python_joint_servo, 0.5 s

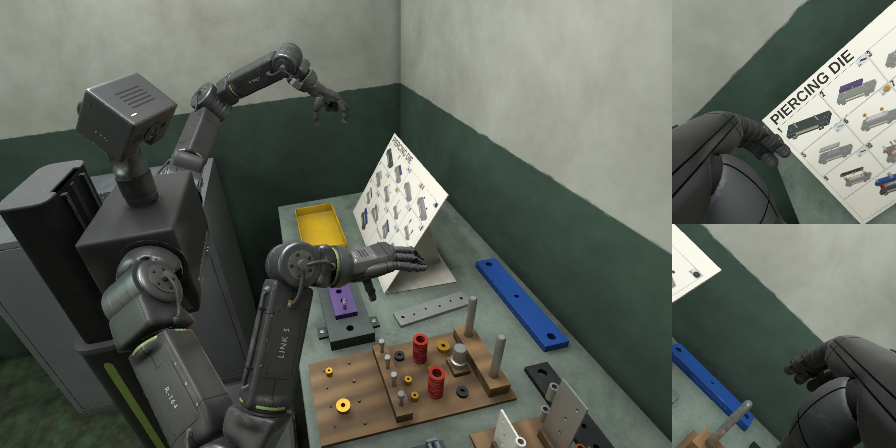R joints 34 55 -5 136 48 -80 34, 495 -254 229, 49 9 -87, 85 15 50, 81, tips 13 -10 103, 18 89 104, 3 90 105, -11 90 102, -24 88 86. L joints 150 62 -121 99 -81 79 -148, 500 328 335, 0 0 -100, -100 0 0, 65, tips 13 0 104, 20 -78 105, 5 -78 105, -8 -34 56, -18 -33 50. Torso joints 611. Base. Camera 336 -745 680, 11 83 -54, 98 -19 -9
right.servo_j([0.596, 0.967, -0.082, 2.371, 0.829, -1.402, 0.593])
right.gripper.move(0.081)
right.move_thumb(0.013, -0.010, 0.103)
right.move_index(0.018, 0.089, 0.104)
right.move_middle(0.003, 0.090, 0.105)
right.move_ring(-0.011, 0.090, 0.102)
right.move_little(-0.024, 0.088, 0.086)
left.servo_j([2.626, 1.087, -2.109, 1.721, -1.408, 1.376, -2.577])
left.gripper.move(0.065)
left.move_thumb(0.013, 0.000, 0.104)
left.move_index(0.020, -0.078, 0.105)
left.move_middle(0.005, -0.078, 0.105)
left.move_ring(-0.008, -0.034, 0.056)
left.move_little(-0.018, -0.033, 0.050)
torso.move(0.611)
base.move(0.000, 0.000, 0.000)

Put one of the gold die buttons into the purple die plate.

right.servo_j([1.104, 1.075, -0.736, 2.509, 0.723, -1.438, 1.043])
left.servo_j([2.625, 1.088, -2.110, 1.723, -1.409, 1.374, -2.576])
left.move_index(0.020, -0.079, 0.105)
left.move_ring(-0.009, -0.034, 0.055)
left.move_little(-0.017, -0.033, 0.049)
